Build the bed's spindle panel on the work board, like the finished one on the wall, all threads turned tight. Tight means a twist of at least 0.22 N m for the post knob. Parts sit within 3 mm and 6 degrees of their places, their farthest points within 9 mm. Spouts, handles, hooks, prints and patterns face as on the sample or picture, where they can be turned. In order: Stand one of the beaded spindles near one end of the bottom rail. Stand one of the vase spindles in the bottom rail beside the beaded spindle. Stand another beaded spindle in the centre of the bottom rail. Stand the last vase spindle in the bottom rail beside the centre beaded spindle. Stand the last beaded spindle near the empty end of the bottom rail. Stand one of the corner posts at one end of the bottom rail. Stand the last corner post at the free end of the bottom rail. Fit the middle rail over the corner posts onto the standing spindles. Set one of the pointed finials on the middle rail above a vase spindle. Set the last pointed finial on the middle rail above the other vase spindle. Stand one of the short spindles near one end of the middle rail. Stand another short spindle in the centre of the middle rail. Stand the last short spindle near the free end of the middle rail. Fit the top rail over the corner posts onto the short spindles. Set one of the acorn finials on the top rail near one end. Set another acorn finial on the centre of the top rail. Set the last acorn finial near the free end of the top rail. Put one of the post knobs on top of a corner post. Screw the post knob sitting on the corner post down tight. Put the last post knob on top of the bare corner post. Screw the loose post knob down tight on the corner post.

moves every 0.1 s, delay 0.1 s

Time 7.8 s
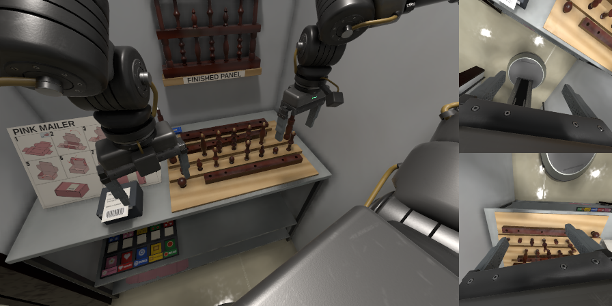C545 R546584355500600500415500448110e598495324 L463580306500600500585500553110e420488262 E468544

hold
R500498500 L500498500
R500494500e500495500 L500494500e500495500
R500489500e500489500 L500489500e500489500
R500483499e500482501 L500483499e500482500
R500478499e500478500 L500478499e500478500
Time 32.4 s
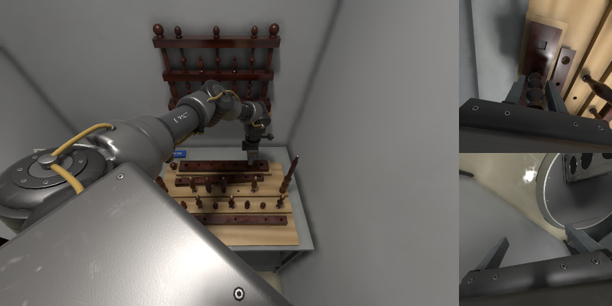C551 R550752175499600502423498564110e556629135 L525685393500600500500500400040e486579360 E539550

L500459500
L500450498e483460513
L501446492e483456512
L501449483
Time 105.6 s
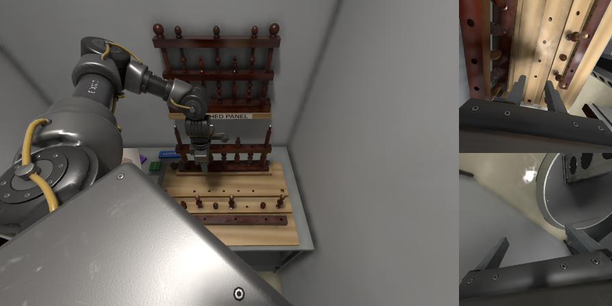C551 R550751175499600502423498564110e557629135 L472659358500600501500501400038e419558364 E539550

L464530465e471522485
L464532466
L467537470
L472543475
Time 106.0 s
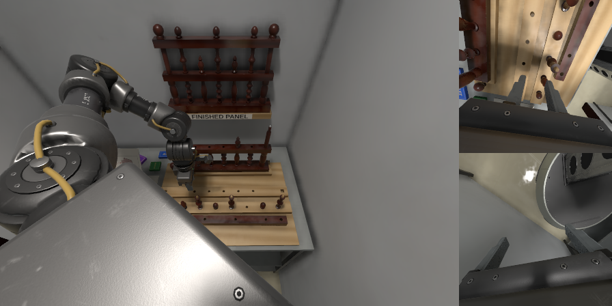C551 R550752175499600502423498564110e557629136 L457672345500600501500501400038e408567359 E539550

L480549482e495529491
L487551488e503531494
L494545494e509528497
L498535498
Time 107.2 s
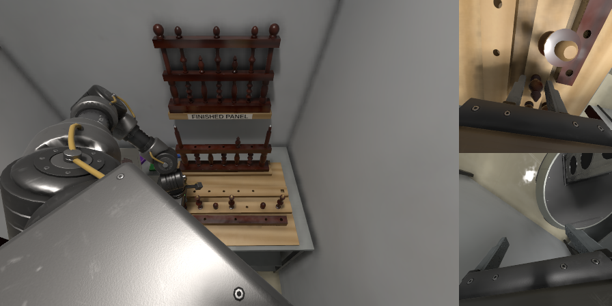C551 R550752175499600502423498564110e557629136 L449699338500600500500500400028e411581356 E539550

L501497499
L501487500
L500474501
L500460502
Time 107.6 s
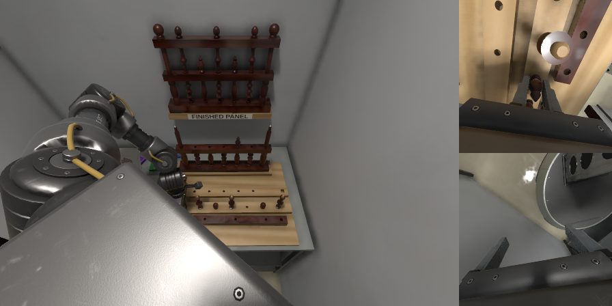C551 R550752175499600502423498564110e557629135 L449694338500600500500500400025e408578356 E539550

L502450504
L506447511
L510451519499500501500
L515459530
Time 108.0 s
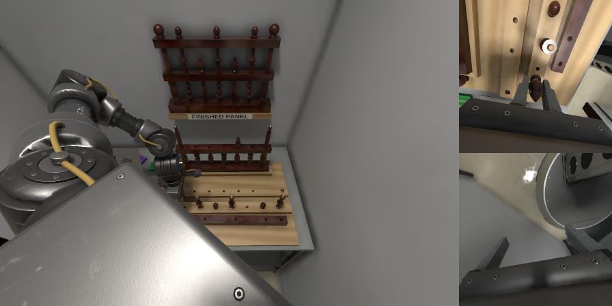C551 R550752175499600502423498564110e557629136 L452674342501600500500500400025e403568355 E539550

L519467538e511482509
L522475545e515486511
L523479547e519488512
L523482548e521491512
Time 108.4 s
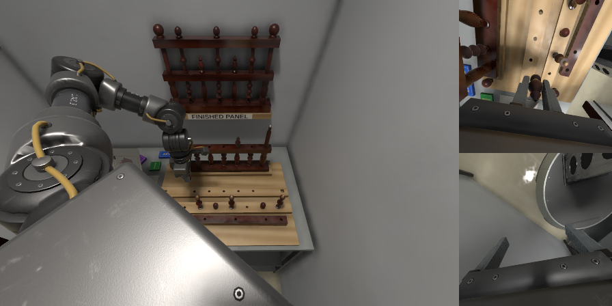C551 R550752175499600502423498564110e557629136 L459663358500600499500499400025e407562359 E539550

L524482548e522491512
L524483548e524490512
L524482548
L524483548
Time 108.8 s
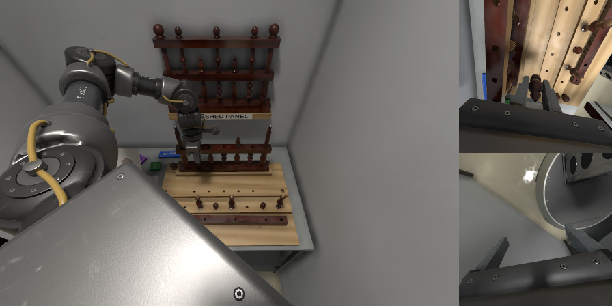C551 R550752175499600502423498564110e557629136 L469656377500600499500499400025e418558364 E539550

L522484545
L517491536
L512497525
L506501513
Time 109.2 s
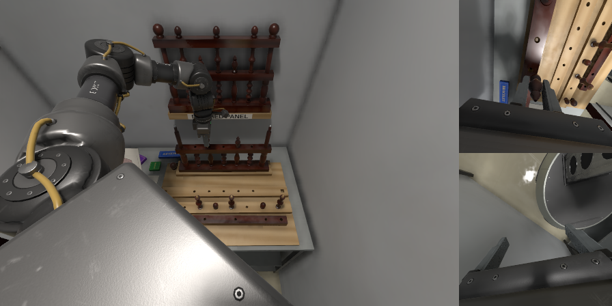C551 R550752175499600502423498564110e557629135 L476651392500600499500499400025e428557367 E539550

hold
hold
hold
hold
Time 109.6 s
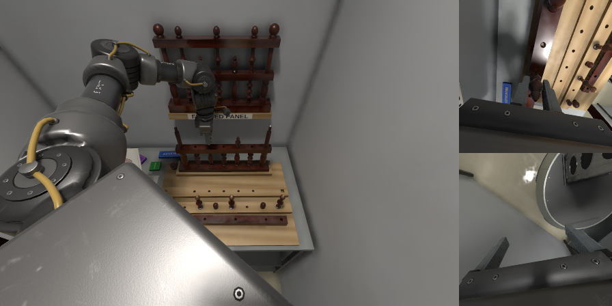C551 R550752175499600502423498564110e557629136 L477652393500600500500500400025e429557367 E539550

L500505499
L500511499
L500513499
L500512500
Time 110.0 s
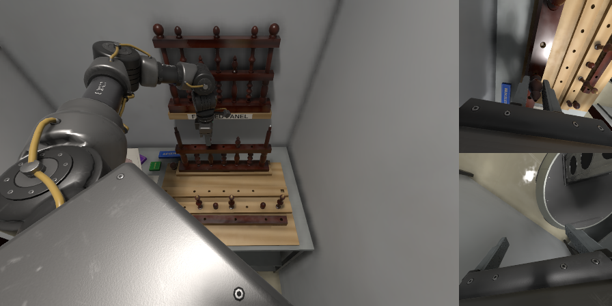C551 R550752175499600502423498564110e557629136 L477655393500600500500500400025e429558367 E539550

L500510500
L499510500
L499512500
L498513500500500500500
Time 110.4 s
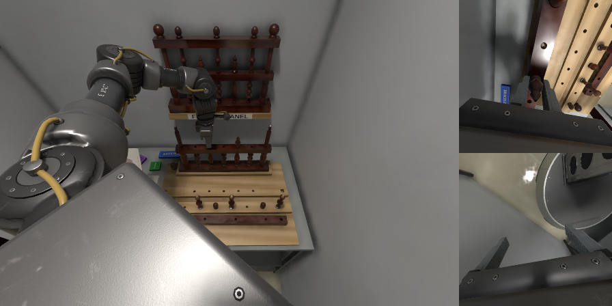C551 R550752175499600502423498564110e557629136 L477658394500600500500500400025e430560368 E539550

L498511500
hold
hold
hold
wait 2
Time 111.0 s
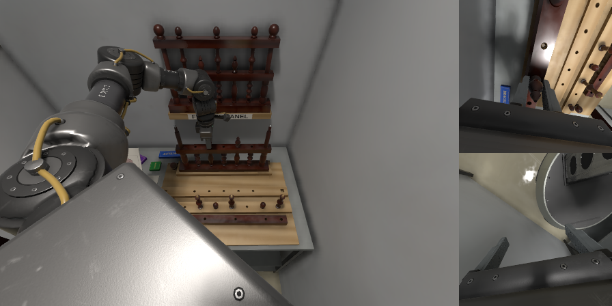C551 R550752176499600502423498564110e557629137 L477659394500600501500501400025e430561368 E539550

hold
L499505500
L499502500499500501513
L500501500
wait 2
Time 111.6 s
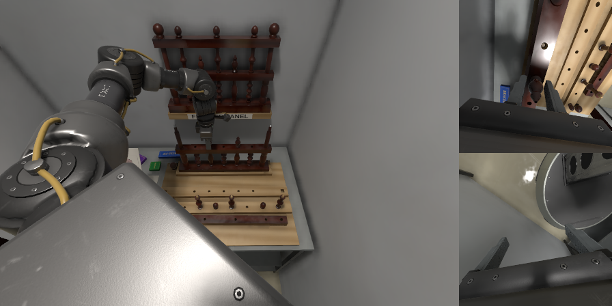C551 R550751175499600502423498564110e557629135 L477659393500600500500500400038e430561367 E539550

hold
hold
L500497500
L500486500e496490499
